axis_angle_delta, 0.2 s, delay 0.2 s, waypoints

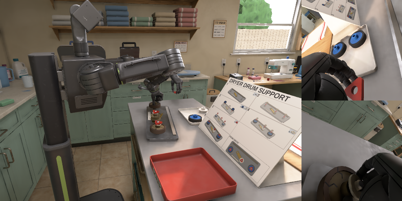R 474 58 47, 0 0 -100, 77 64 0, 10, tips 14 23 90, 15 55 90, 5 37 57, -8 34 52, -18 33 47. L 633 66 111, 0 0 -100, -10 99 0, 29, tips 14 -18 104, 20 -60 105, 5 -60 105, -9 -36 47, -18 -35 43. Base. Camera -36 -900 434, 42 85 -31, 90 -45 -1

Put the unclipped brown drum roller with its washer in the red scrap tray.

right position: -0.1 0.0 1.6; rotation: -1.00 0.03 0.03 0.2; gripper: 0.0; thumb: 0.1 0.6 -0.2; index: 0.1 -0.5 -0.1; middle: 0.0 0.0 -0.2; ring: 0.0 0.0 -0.2; little: 0.1 0.0 -0.1
left position: 0.0 0.0 0.0; gripper: 1.4; thumb: 0.1 -1.0 -0.2; index: -0.1 0.5 -0.1; middle: 0.1 0.4 -0.2; ring: 0.1 0.1 0.0; little: 0.0 0.0 0.0
base: 0.0 0.0 0.0
